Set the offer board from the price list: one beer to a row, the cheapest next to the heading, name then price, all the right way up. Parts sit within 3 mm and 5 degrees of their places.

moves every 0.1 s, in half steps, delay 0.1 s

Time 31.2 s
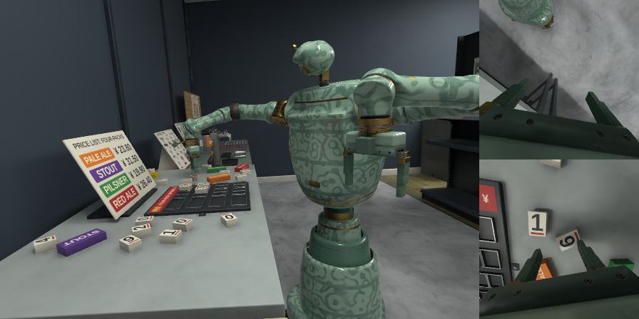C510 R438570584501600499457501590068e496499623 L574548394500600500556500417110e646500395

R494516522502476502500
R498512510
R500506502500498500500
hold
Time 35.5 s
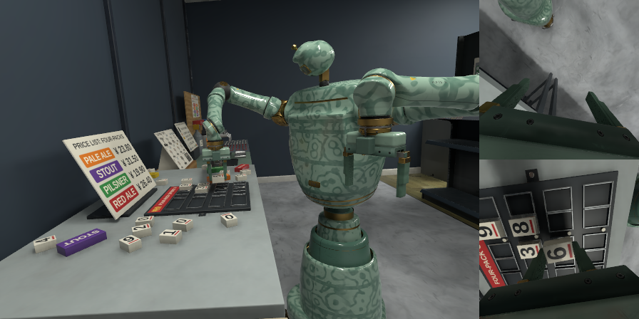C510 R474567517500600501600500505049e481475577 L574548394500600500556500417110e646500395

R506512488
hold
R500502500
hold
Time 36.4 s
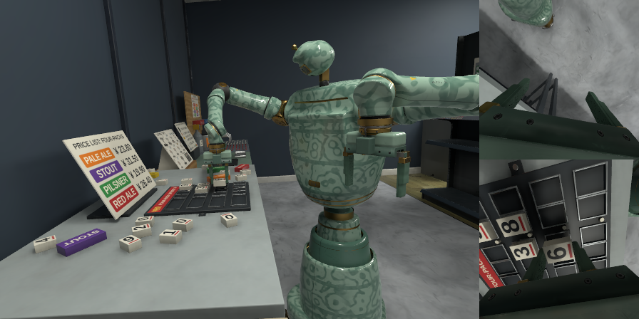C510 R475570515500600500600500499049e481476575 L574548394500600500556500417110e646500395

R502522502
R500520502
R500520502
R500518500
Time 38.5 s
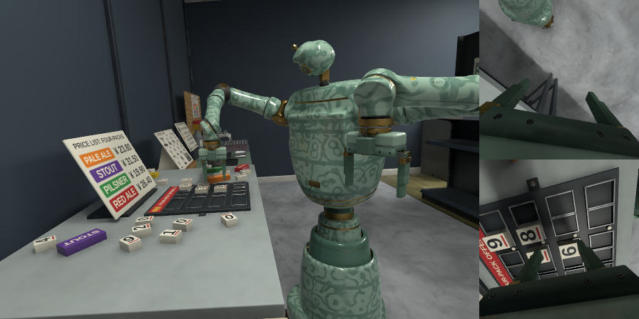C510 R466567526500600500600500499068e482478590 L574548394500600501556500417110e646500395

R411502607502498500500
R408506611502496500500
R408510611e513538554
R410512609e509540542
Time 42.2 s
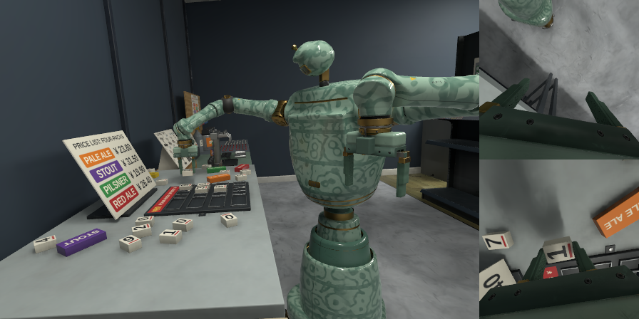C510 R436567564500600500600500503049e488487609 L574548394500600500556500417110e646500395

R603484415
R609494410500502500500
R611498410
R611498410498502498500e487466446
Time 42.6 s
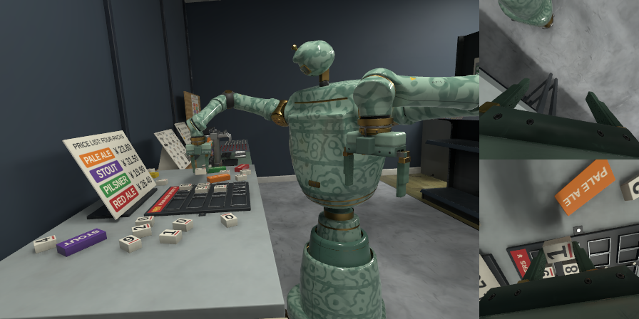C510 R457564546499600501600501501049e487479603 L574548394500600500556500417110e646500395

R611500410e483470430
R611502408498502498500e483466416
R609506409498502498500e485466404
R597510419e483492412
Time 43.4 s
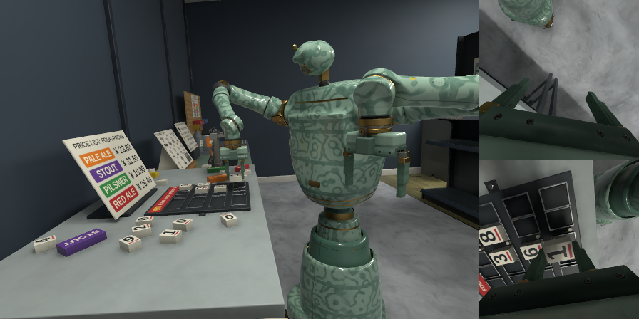C510 R493568516500600501600500499049e481475575 L574548394500600500556500417110e646500395

R506506496e498504494
R502502500
hold
hold
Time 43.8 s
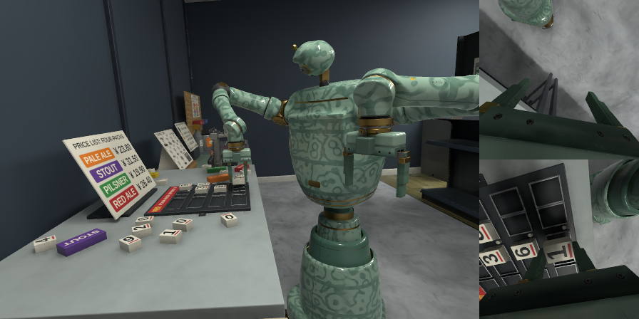C510 R495569515500600500600500499049e481476574 L574548394500600500556500417110e646500395

hold
R502510500
R502522500
R502526500
R500522502
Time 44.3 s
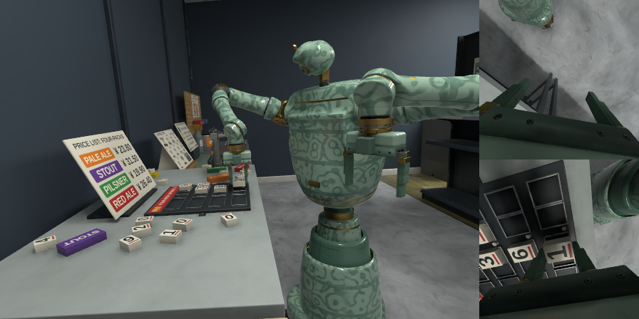C510 R495573515500600500600500499049e480478573 L574548394500600500556500417110e646500395

R500518502
R502518500
R500516500
R502512500
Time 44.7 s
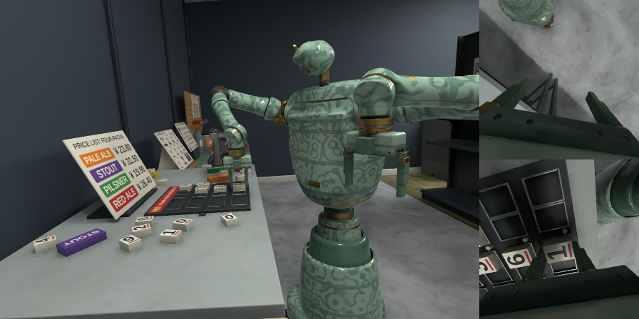C510 R495577515500600500600500499049e479480571 L574548394500600500556500417110e646500395

R502506500
hold
hold
R502500500500500500513
hold
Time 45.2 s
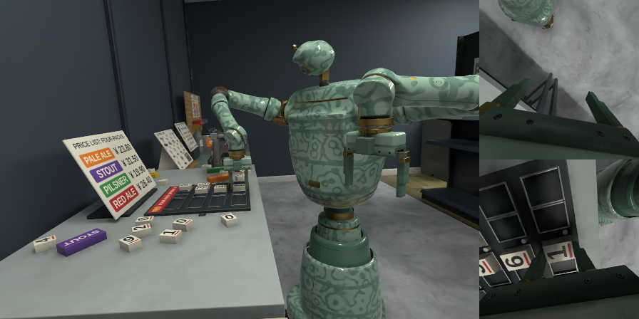C510 R495577515500600500600500499051e479480571 L574548394500600500556500417110e646500395

R500498500
R500492500
R500474500
R500460502500500500506e508478518
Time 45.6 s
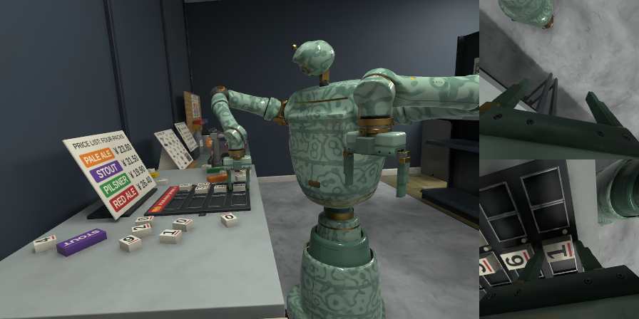C510 R495575515500600500600500499062e479479571 L574548394500600500556500417110e646500395

R496452512e510480532
R492456528500502500500
R479472556500504500500
R469490584500506500500
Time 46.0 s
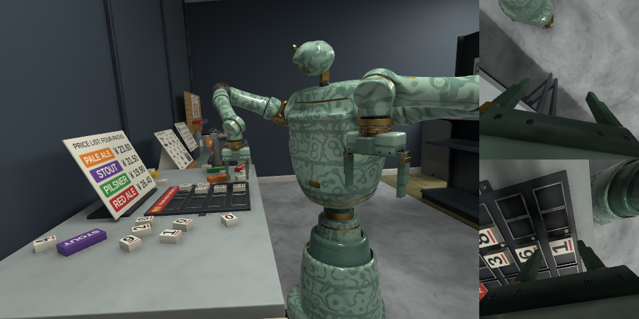C510 R493567520500600500600500497068e482475582 L574548394500600501556500417110e646500395

R458498609500508500500e526530630
R454500627502510500500e542548651
R452500635502510500500e560568653
R450500635502510500500e578592649
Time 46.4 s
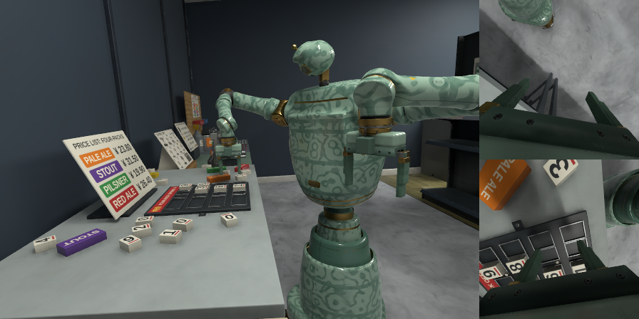C510 R483566545500600499600500491068e490485612 L574548394500600501556500417110e646500395

R450500635502510500500
R452502633502510500500e601676603
R452502631504508502500
R450502637506510502500
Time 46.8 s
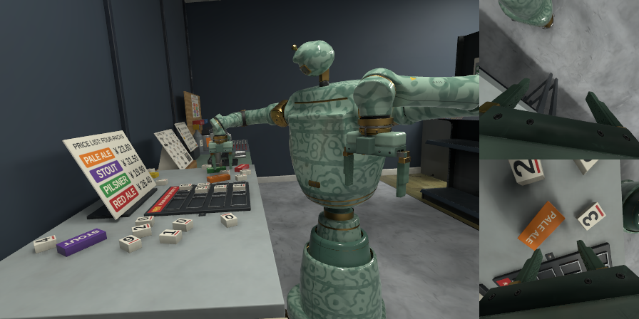C510 R473567572500600498599499485068e511518635 L574548395500600500556500417110e646500395

R450500637506510500500
R450502639504510500500
R450500639504510500500
R450500639504512500500
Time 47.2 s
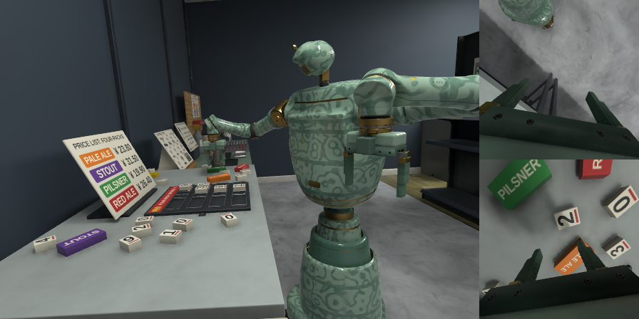C510 R463567600501600498598499478068e523530637 L574548394500600500556500417110e646500395

R448502637504512502500e506522494
R448506639504510502500e494522488
R450508639504510500500e478514484
R452510635504510500500
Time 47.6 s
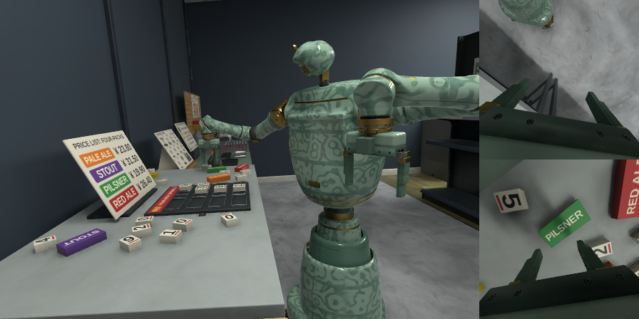C510 R453568628501600498596499471068e522534636 L574548394500600500556500417110e646500395

R458512619504510502500
R465514602504508502500
R475516572
R485514544
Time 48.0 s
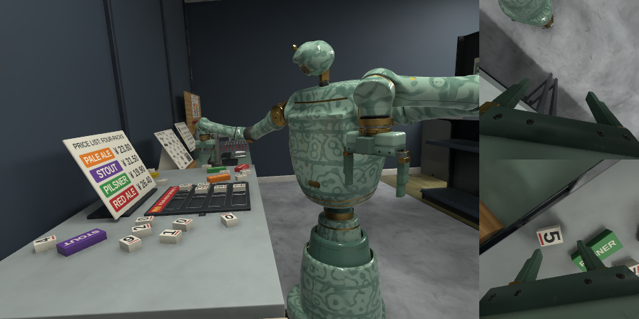C510 R446572648501600498594499467068e514532632 L574548394500600500556500417110e646500395

R494508522504502502500
R498504510
hold
hold
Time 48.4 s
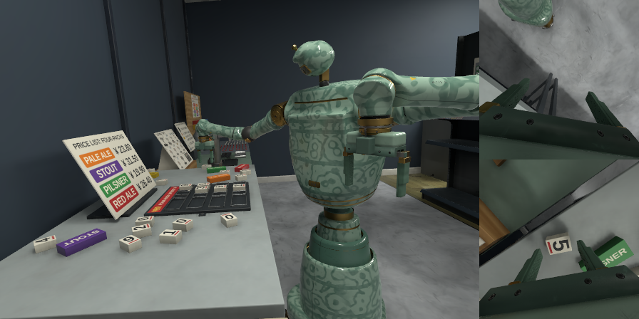C510 R445573650500600500594500466068e513532631 L574548394500600500556500417110e646500395

hold
R500510500
R498520498
R498528498
R500526500
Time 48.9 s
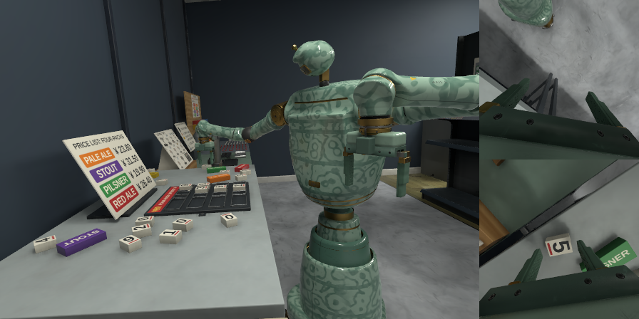C510 R444576650500600500594500466068e513533631 L574548394500600500556500417110e646500395

R500524502
R500518502
hold
R502502500
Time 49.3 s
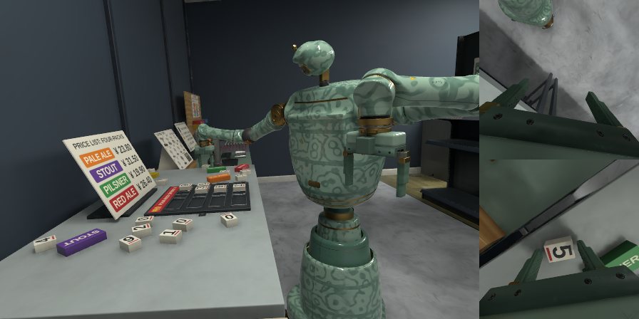C510 R444581650500600500594500466068e513535630 L574548394500600500556500417110e646500395

hold
R500500500500500500467
hold
R500498500
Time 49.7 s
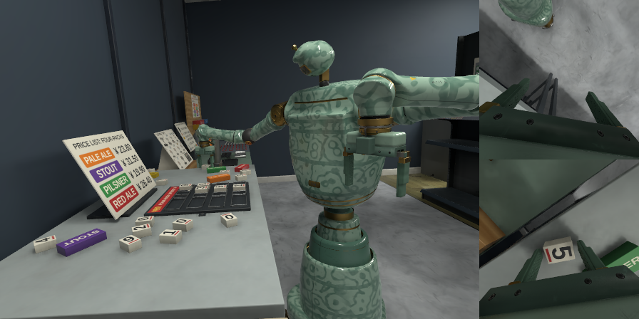C510 R444581650500600500594500466053e513535630 L574548394500600500556500417110e646500395

hold
hold
hold
R500474500
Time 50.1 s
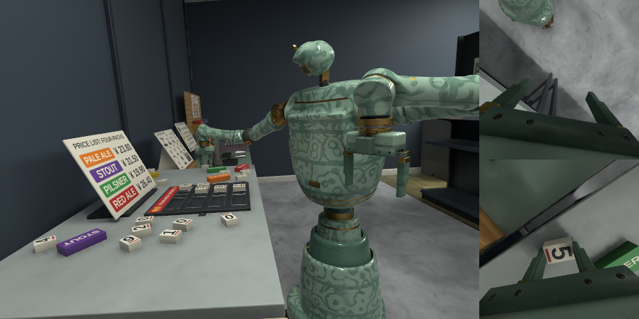C510 R444581650500600500594500466049e513535630 L574548394500600500556500417110e646500395

R502450498
R504442492500494500500
R508450482500484500500
R515458462500470500500
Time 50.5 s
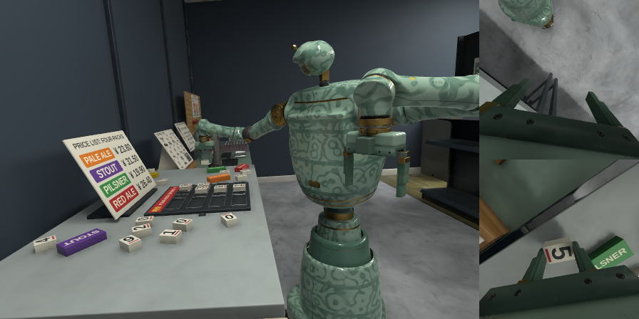C510 R445570649499600500596501471049e514532632 L574548394500600500556500417110e646500395

R525466444500454498500
R533476426498440498500e532498518
R537482415498430498500e534488522
R539490407498424496500e530492518
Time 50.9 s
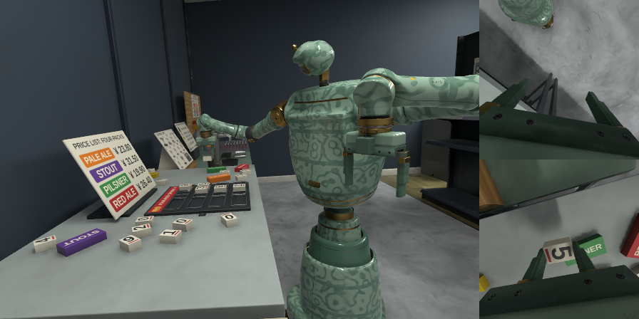C510 R451565635499600501600501510049e520532636 L574548394500600500556500417110e646500395

R539496407498424496500e524494514
R539502407498424498500e516498508
R541500407498424498500
R541500407498424498500
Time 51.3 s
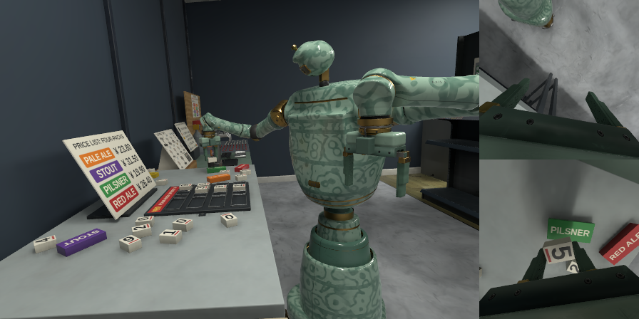C510 R459564616499600501580500560049e524531638 L574548394500600500556500417110e646500395

R539502407498424498500e498492502
R539502407496424498500e492492500
R541500409498422498500e484496494
R539500409498424498500
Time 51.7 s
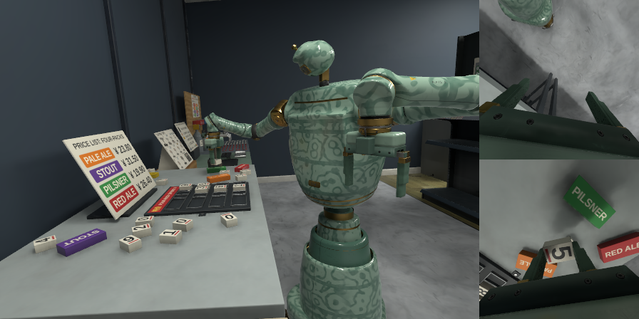C510 R467564597500600501537499593049e523530637 L574548394500600500556500417110e646500395

R539500407498424498500
R539500407498424498500
R539500407498424498500
R539500407496424498500e450482475
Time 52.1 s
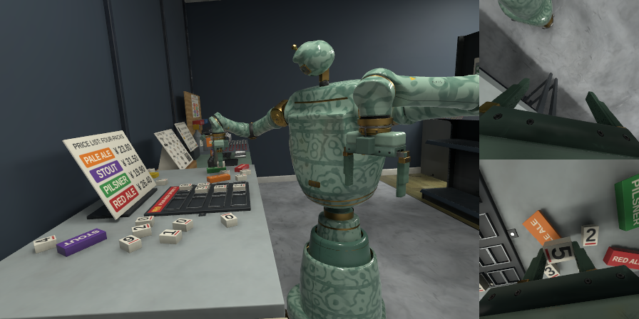C510 R475564578500600501484499599049e515527635 L574548394500600500556500417110e646500395

R537500409496424498500e446484469
R535498416496430500500e447486463
R533498424498438500500
R533500424498438498500
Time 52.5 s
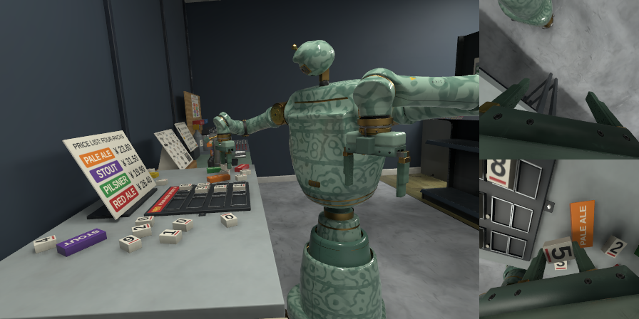C510 R482564561500600501439499579049e504523628 L574548394500600500556500417110e646500395

R533500416498432498500
R535500408496426500500
R537502404498424500500e445536409
R537506412498430500500e451518415
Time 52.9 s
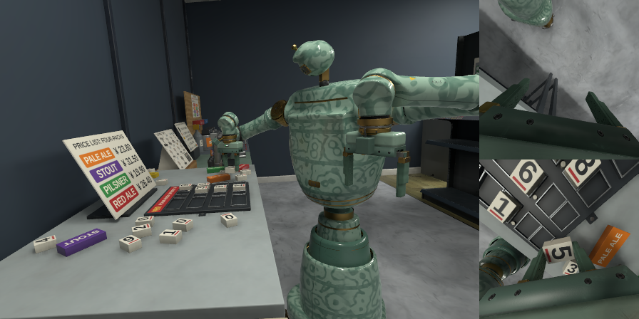C510 R489565543500600501408500539049e493533611 L574548394500600500556500417110e646500395

R531510424498438500500e461508427
R525516442498452498500e475510444
R517518462498470498500e488512464
R510514480498484500500e498512482
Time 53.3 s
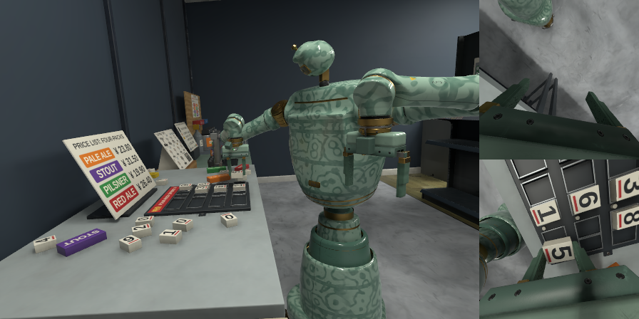C510 R494568530500600500400500504049e487535599 L574548394500600500556500417110e646500395

R504508494
R502504500
hold
hold
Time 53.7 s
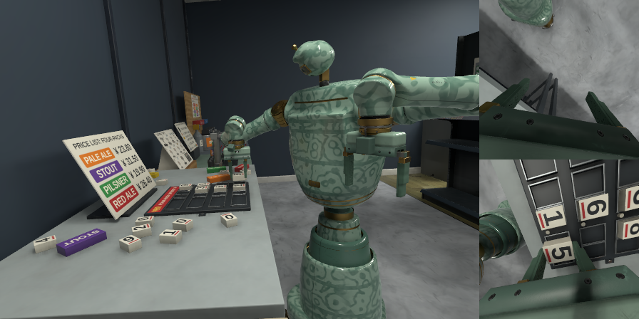C510 R495569529500600500400500501049e487536598 L574548394500600500556500417110e646500395

hold
R502512502
R502524504500498500500
R502528502
R502522500
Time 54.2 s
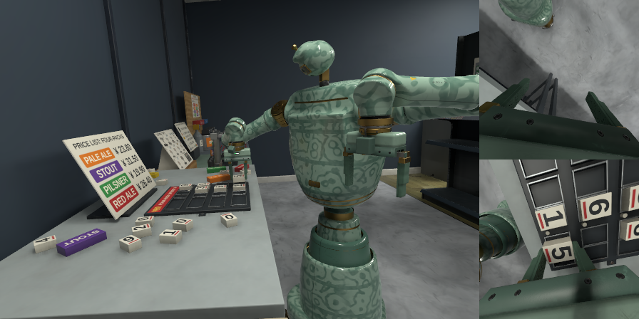C510 R495572529500600500400500501049e489539599 L574548394500600500556500417110e646500395

R502520500
R500518502
R500514502
R500512500
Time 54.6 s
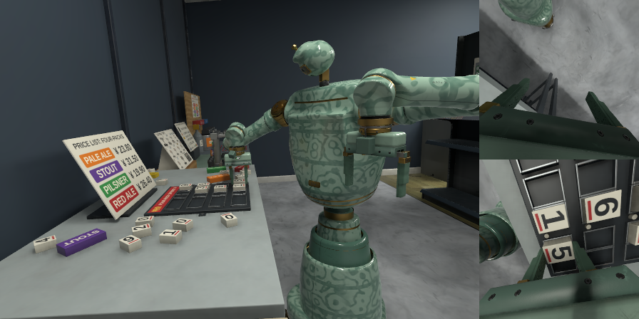C510 R495577529500600500400500501049e491542599 L574548394500600500556500417110e646500395

R500506500
hold
hold
R500502502502500500513
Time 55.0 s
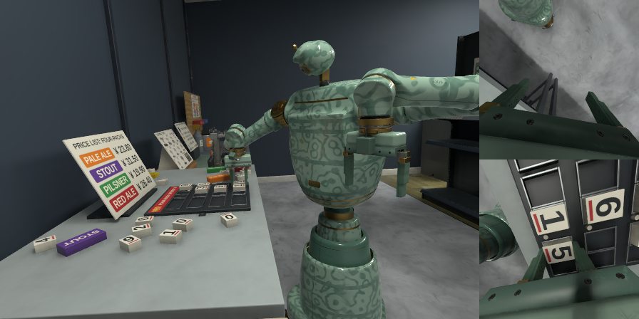C510 R495578529500600499400500501049e491542599 L574548394500600500556500417110e646500395

hold
R500498500
R502492500500500500500
R502474500
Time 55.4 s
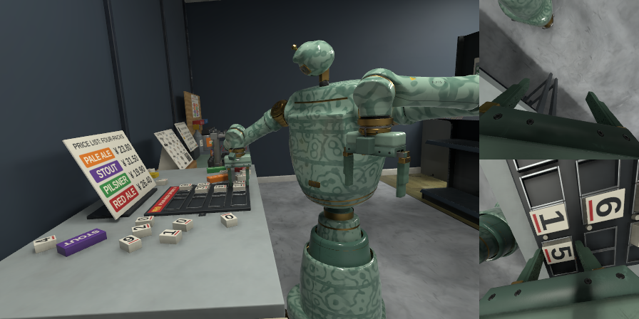C510 R495577529500600500400500501062e491542599 L574548394500600500556500417110e646500395

R500460502500502500506
R498452506500506500500
R496454512500514500500
R494470524500530500500
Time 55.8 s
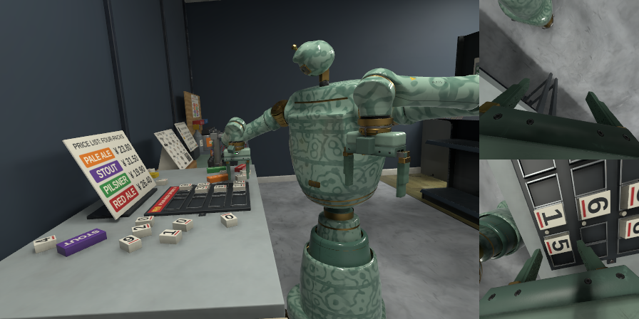C510 R495568530500600500400500505068e487534600 L574548394500600500556500417110e646500395

R490488534500546500500
R485498546500560498500
R481500554500570498500e525472560
R481498556500574500500
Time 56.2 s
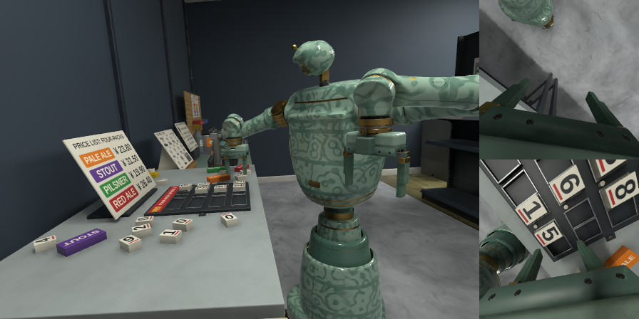C510 R492567539501600500410501544068e490528610 L574548394500600501556500417110e646500395

R481498558500574502500
R481498558500574500500
R481500556502574500500
R481500556502574500500
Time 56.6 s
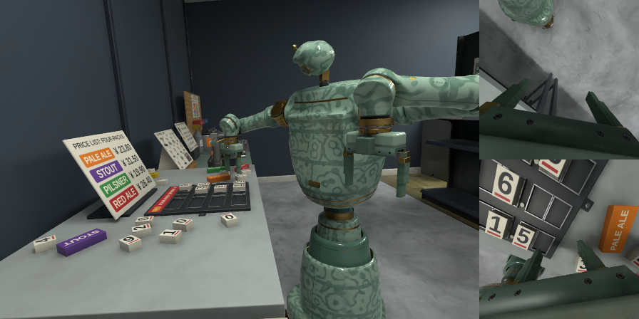C510 R488567551500600500446500584068e497518623 L574548394500600500556500417110e646500395

R481500556500574500500
R483498558500574500500
R483498558500574500500
R481498556500574500500
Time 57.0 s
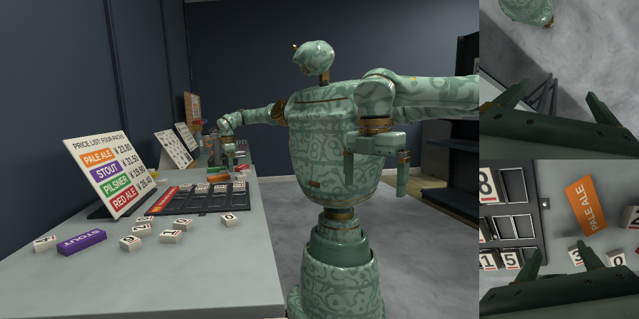C510 R484567563500600500497500600068e505504632 L574548394500600500556500417110e646500395

R481500556502574500500
R481500556502574500500
R481498558500572502500
R481498558500572502500
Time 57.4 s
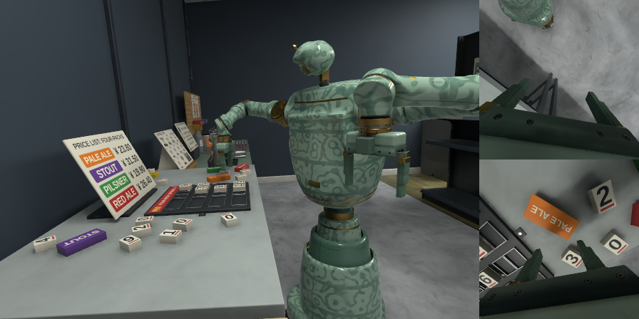C510 R480567574500600500549500587068e512491635 L574548394500600500556500417110e646500395

R483498556500574500500
R483500556500574500500
R481500556502574500500e524470504
R481498556502574500500e522476504
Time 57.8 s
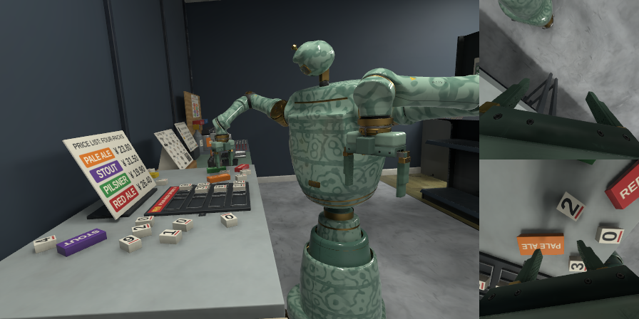C510 R476567586500600500587500550068e518483637 L574548394500600500556500417110e646500395

R481498556500574500500
R481500558500574500500
R481500558500574500500
R481498556502574500500
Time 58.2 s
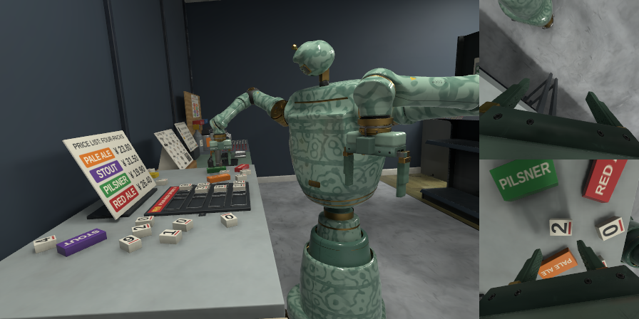C510 R472567597500600499600500498068e522477637 L574548394500600500556500417110e646500395

R481498556502574500500
R481500556502574500500
R481500558500574502500
R481504556500572502500e502494498
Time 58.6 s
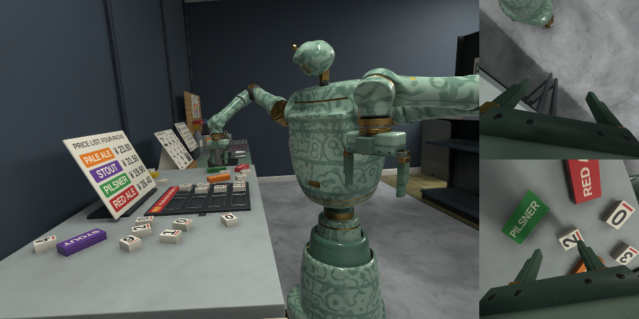C510 R468567609500600500584500446068e523473635 L574548394500600500556500417110e646500395

R483508556500572500500
R481510556502574500500
R481510556502572500500
R483512548502564500500
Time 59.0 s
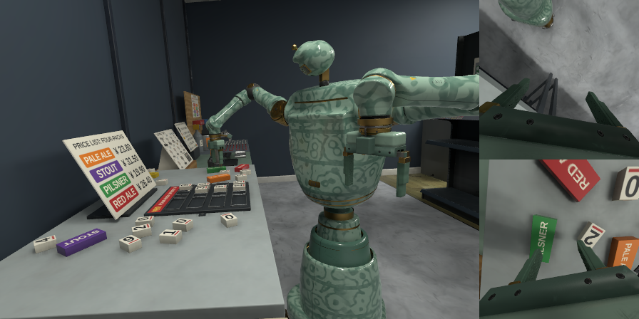C510 R464569621500600500546500411068e522473634 L574548394500600500556500417110e646500395

R487516540500554502500
R492518528500536502500
R496516518500522500500
R498510508
